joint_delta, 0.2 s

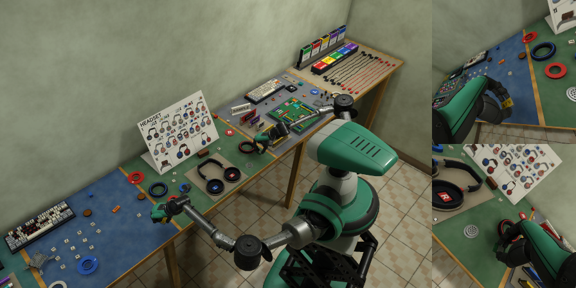R joints 116 69 -116 126 54 -61 68, 493 -223 52, 0 0 -100, 100 0 0, 12, tips 15 29 125, 24 56 125, 7 57 126, -10 41 62, -21 40 56. L joints 107 65 -100 79 77 -54 30, 634 423 99, 1 -1 -100, -99 -17 0, 19, tips 16 -30 124, 24 -63 126, 6 -63 125, -10 -41 61, -21 -40 55. Torso joints 221. Base. Camera -40 1058 1426, 38 -61 -70, -85 -53 0

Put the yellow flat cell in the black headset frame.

R530417510480532452571488t501506498i499496499m500498499r500500500l500500500 L502500501499502498498485t501495499i500503499m500502499r500500500l500500500 T498 B500500500
